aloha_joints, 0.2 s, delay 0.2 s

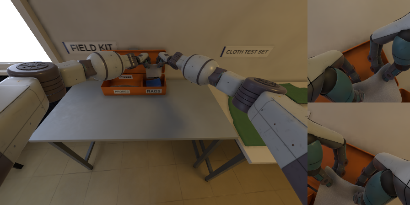R joints 98 24 -81 60 41 -22 50, 1066 -38 1013, 45 30 -84, 84 18 51, 0, tips 22 50 152, 31 70 153, 6 70 154. L joints 107 25 -99 61 34 -18 72, 1063 44 1010, 44 -29 -85, -85 17 -50, 1, tips 22 -49 152, 29 -71 153, 5 -70 154. Torso joints 482. Base. Head 0 45. Camera 196 0 1447, 71 0 -71, 0 -100 0
[1.860, 0.429, -1.724, 1.066, 0.597, -0.309, 1.255, 0.01, 0.022, -0.049, 0.152, 0.029, -0.071, 0.153, 0.005, -0.070, 0.154, 1.712, 0.415, -1.413, 1.043, 0.718, -0.380, 0.865, 0.00, 0.022, 0.050, 0.152, 0.031, 0.070, 0.153, 0.006, 0.070, 0.154, 0.482, 0.000, 0.000, 0.000, 0.001, 0.786]

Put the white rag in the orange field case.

[1.838, 0.424, -1.713, 1.048, 0.580, -0.299, 1.254, 0.00, 0.024, -0.067, 0.145, 0.029, -0.059, 0.149, 0.006, -0.063, 0.151, 1.689, 0.409, -1.399, 1.031, 0.686, -0.362, 0.872, 0.00, 0.024, 0.067, 0.145, 0.030, 0.058, 0.149, 0.006, 0.065, 0.151, 0.482, 0.000, 0.000, 0.000, 0.001, 0.786]
